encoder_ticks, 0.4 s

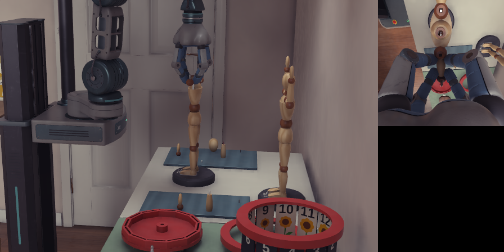R joints 53 -31 -3 96 0 87 29, 449 -245 341, 0 0 -100, 65 -76 0, 24, tips 0 -22 156, 21 0 157, 0 21 156, -19 0 157. Torso joints 588. Base. Camera 619 -1902 631, -10 96 -25, 99 11 1
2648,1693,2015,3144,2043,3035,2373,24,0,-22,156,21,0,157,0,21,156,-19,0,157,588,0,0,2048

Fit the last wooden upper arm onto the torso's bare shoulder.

2643,1691,2011,3161,2055,3021,2387,9,0,-14,153,6,-1,150,0,9,150,-5,-1,150,588,0,0,2048
